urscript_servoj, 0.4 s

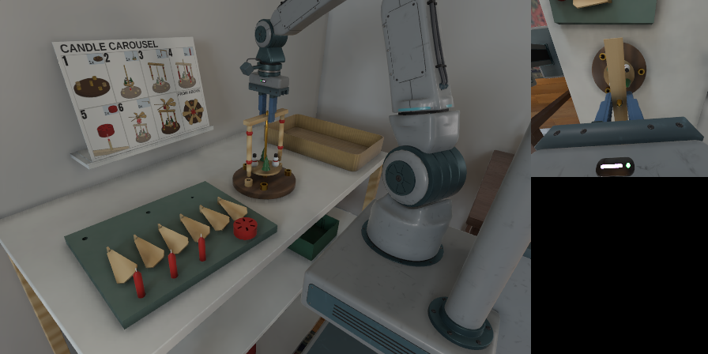R joints 26 18 16 103 -5 59 -98, 520 -106 227, 0 0 -100, 100 -1 0, 23. Torso joints 450. Base. Camera -23 599 504, 53 -70 -48, -78 -62 4
servoj([0.4503, 0.3154, 0.2719, 1.7980, -0.0919, 1.0373, -1.7084])
rq_move(202)
set_torso([0.450])
set_base([0.000, 0.000, 0.0000])

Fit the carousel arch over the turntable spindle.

servoj([0.4485, 0.3259, 0.2701, 1.8119, -0.0957, 1.0130, -1.7052])
rq_move(254)
set_base([0.000, 0.000, 0.0003])
